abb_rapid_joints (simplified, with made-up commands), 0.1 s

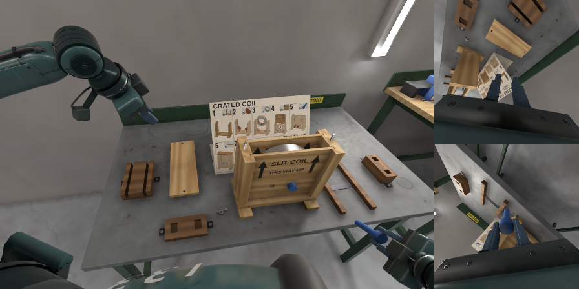R joints 36 73 -79 112 -1 -28 15, 453 -311 137, 73 18 -66, -68 30 -67, 28. L joints 89 81 -80 123 79 -74 3, 448 328 385, 47 -8 -88, 59 77 25, 24. Torso joints 488. Base. Head 19 43. Camera 107 28 681, 69 24 -69, 33 -94 0
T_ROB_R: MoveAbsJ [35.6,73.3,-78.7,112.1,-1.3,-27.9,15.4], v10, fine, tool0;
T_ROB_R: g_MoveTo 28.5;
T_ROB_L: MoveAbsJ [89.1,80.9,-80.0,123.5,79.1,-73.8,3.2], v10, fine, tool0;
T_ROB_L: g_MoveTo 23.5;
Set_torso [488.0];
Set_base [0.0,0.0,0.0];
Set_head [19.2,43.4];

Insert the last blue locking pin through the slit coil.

T_ROB_R: MoveAbsJ [35.6,73.3,-78.6,112.2,-1.3,-28.0,15.5], v50, fine, tool0;
T_ROB_R: g_MoveTo 1.2;
T_ROB_L: MoveAbsJ [89.1,81.0,-79.9,123.6,79.1,-73.8,3.2], v150, fine, tool0;
Set_base [5.3,24.5,-2.6];
